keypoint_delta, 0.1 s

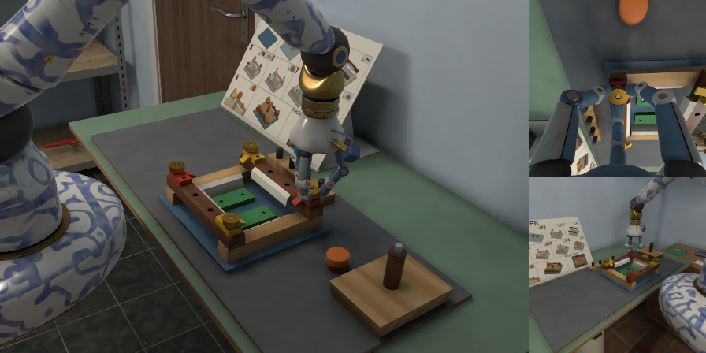R 101 511 822, 0 100 2, -100 1 -2, 24, tips 0 -18 147, 18 10 147, -17 11 147. Base. Camera 609, 2 51 86, 100 -3 0

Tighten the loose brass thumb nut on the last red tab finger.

R500499499482501488519500513t500515492i480489489m520488489 B500500500
